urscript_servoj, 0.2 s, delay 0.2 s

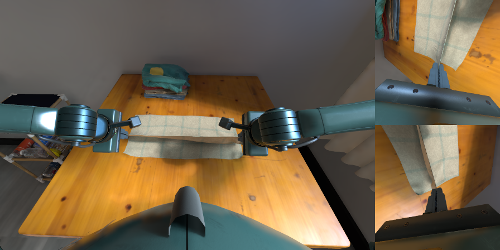R joints 102 49 -117 135 -133 73 8, 428 -175 823, 57 -2 -82, 82 -4 57, 2. L joints 108 56 -125 133 -133 63 -1, 439 206 822, 57 -2 -82, -82 2 -57, 2. Torso joints 279. Base. Head 0 46. Camera 110 0 1208, 70 0 -72, 0 -100 0
servoj([1.7844, 0.8587, -2.0474, 2.3476, -2.3261, 1.2721, 0.1452]) # right
rq_move(251) # right
servoj([1.8908, 0.9760, -2.1757, 2.3255, -2.3258, 1.1038, -0.0156]) # left
rq_move(251) # left
set_torso([0.279])
set_base([0.000, 0.000, 0.0000])
set_head([-0.0017, 0.8015])

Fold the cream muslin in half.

servoj([1.7067, 0.8532, -2.0896, 2.3941, -2.4869, 1.3062, 0.2387]) # right
rq_move(249) # right
servoj([1.7761, 1.0061, -2.1654, 2.3711, -2.4946, 1.1371, 0.0524]) # left
rq_move(248) # left
set_base([0.000, 0.000, 0.0001])
